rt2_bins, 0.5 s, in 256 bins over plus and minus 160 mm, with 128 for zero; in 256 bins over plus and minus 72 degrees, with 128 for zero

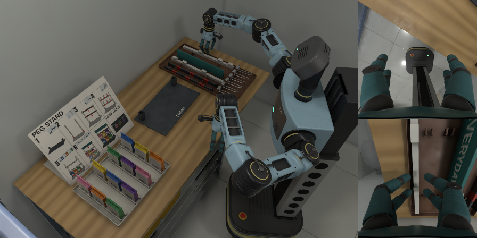R 427 -650 854, 0 1 -100, 48 88 1, 25, tips 19 -20 131, 19 21 131, -19 20 131, -19 -20 131. L 365 85 974, 6 -5 -100, 2 -100 5, 112, tips 19 66 131, 19 -66 131, -19 -66 131, -19 66 131. Base. Camera 447 858 2015, 6 -63 -77, -99 -10 0

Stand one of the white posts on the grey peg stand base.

0 127 131 111 128 128 128 200 128 128 128 128 128 128 128 128 128 128 128 128 128 128 128 128 128 128 0 128 128 128 128 128 128 128 128 128 128 128 128 128 128 128
